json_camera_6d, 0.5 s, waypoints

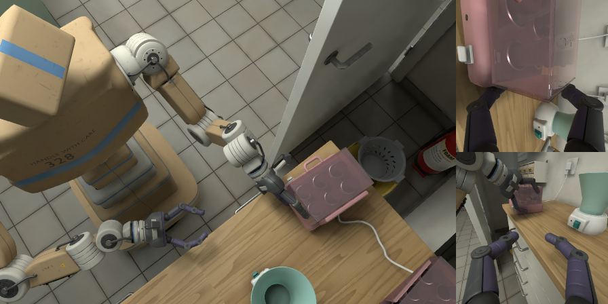R -73 195 971, 97 -8 21, 15 94 -30, 45, tips 0 -31 146, 0 30 147. L 182 153 984, 64 67 39, 35 20 -91, 82, tips 0 49 145, 0 -49 147. Camera 1193, 0 -31 -95
{"right": {"position": [-0.073, 0.195, 0.971], "rotation": [0.173, -0.327, -0.929, 0.147, 0.941, -0.304], "gripper": 0.045, "thumb": [0.000, -0.031, 0.146], "index": [0.000, 0.030, 0.147]}, "left": {"position": [0.182, 0.153, 0.984], "rotation": [0.685, -0.720, 0.111, 0.354, 0.196, -0.915], "gripper": 0.082, "thumb": [0.000, 0.049, 0.145], "index": [0.000, -0.049, 0.147]}}

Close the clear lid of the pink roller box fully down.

{"right": {"position": [-0.073, 0.195, 0.971], "rotation": [0.173, -0.327, -0.929, 0.147, 0.941, -0.304], "gripper": 0.045, "thumb": [0.000, -0.031, 0.146], "index": [0.000, 0.030, 0.146]}, "left": {"position": [0.177, 0.154, 0.982], "rotation": [0.685, -0.720, 0.112, 0.354, 0.195, -0.915], "gripper": 0.083, "thumb": [0.000, 0.050, 0.146], "index": [0.000, -0.050, 0.147]}}
